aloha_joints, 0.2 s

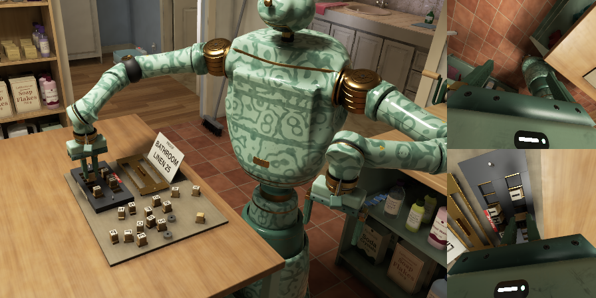R joints 72 63 -76 85 109 -97 -18, 488 -432 84, 0 0 -100, 93 -37 0, 20. L joints 77 70 -70 121 123 -116 89, 396 322 182, 0 0 -100, 0 -100 0, 110. Torso joints 348. Base. Camera 1166 506 799, -73 -47 -49, -56 83 4
[1.338, 1.216, -1.230, 2.119, 2.151, -2.019, 1.551, 1.00, 1.250, 1.104, -1.329, 1.485, 1.907, -1.692, -0.311, 0.18, 0.348, 0.000, 0.000, 0.000]

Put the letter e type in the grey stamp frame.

[1.338, 1.216, -1.230, 2.119, 2.151, -2.019, 1.552, 1.00, 1.217, 1.093, -1.331, 1.468, 1.875, -1.649, -0.334, 0.08, 0.348, 0.000, 0.000, 0.000]
